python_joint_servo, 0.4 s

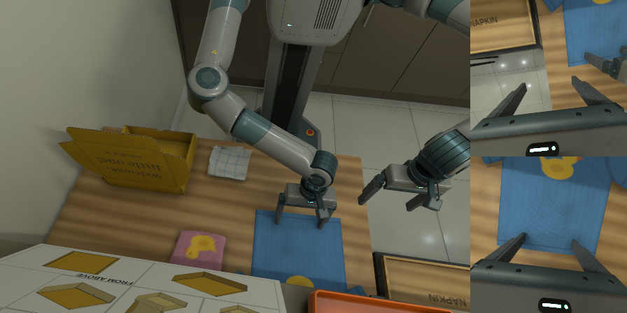R joints 79 8 -99 76 -108 74 -109, 688 30 16, 18 0 -98, 2 -100 0, 120. L joints 97 40 -106 95 -86 77 -126, 643 245 132, 0 0 -100, 0 -100 0, 120. Torso joints 697. Base. Camera 979 -135 835, -52 -6 -85, -13 99 1
right.servo_j([1.385, 0.139, -1.721, 1.320, -1.891, 1.289, -1.909])
right.gripper.move(0.120)
left.servo_j([1.686, 0.698, -1.855, 1.659, -1.505, 1.352, -2.204])
left.gripper.move(0.120)
torso.move(0.697)
base.move(0.000, 0.000, 0.000)

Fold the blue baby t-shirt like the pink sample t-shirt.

right.servo_j([1.374, 0.182, -1.749, 1.525, -1.937, 1.323, -1.743])
left.servo_j([1.686, 0.698, -1.855, 1.656, -1.504, 1.353, -2.206])
